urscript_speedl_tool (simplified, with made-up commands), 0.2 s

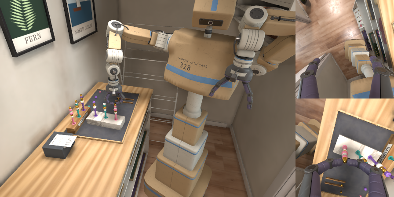R -175 641 908, -1 100 0, -99 -1 -12, 8, tips 0 -12 128, 0 13 129. L 343 388 611, 0 100 0, -82 0 57, 126, tips 0 75 146, 0 -74 147. Base. Camera 806, 2 54 84, 100 -4 0

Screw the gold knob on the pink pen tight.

right: speedl(in_tool([-0.001, 0.004, -0.047, 0.00, 0.00, 0.00]), a=5)
right: rq_move(255)
right: set_thumb([0.000, 0.000, 0.000])
right: set_index([0.000, 0.000, 0.005])
left: speedl(in_tool([0.006, 0.002, 0.002, 0.00, 0.00, 0.00]), a=5)
left: rq_move(0)
left: set_thumb([0.000, 0.000, 0.000])
left: set_index([0.000, 0.000, 0.000])
set_base([0.000, 0.000, 0.00])
